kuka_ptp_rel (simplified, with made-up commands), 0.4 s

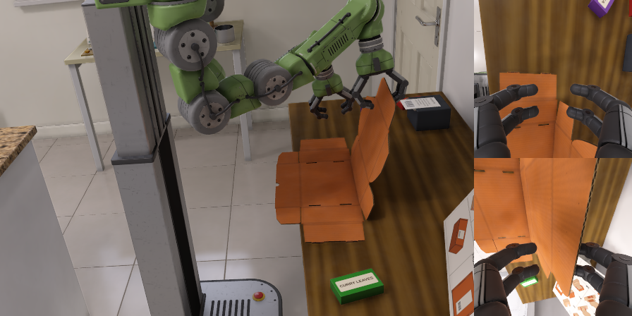R joints -28 7 78 35 99 154 136, 541 -19 250, 16 -18 -97, 99 1 16, 43, tips 19 -30 131, 18 29 131, -18 30 131, -18 -29 130. L joints 3 -22 42 101 117 139 -59, 444 259 106, 21 17 -96, 98 0 21, 45, tips 19 32 134, 18 -29 130, -18 -29 130, -18 29 130. Torso joints 736. Base. Camera 294 -1319 849, -10 87 -49, 99 6 -11

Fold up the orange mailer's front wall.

R: PTP_REL {A1 2.49, A2 6.43, A3 -2.75, A4 -3.01, A5 2.63, A6 1.29, A7 -1.95}
R: GRIP(43.6)
L: PTP_REL {A1 -0.72, A2 -3.46, A3 0.75, A4 2.75, A5 -1.34, A6 0.58, A7 -0.35}
L: GRIP(48.4)
L: SET_thumb({thumb_x 0.0, thumb_y -0.9, thumb_z -2.5})
L: SET_ring({ring_x 0.0, ring_y -0.9, ring_z 0.0})
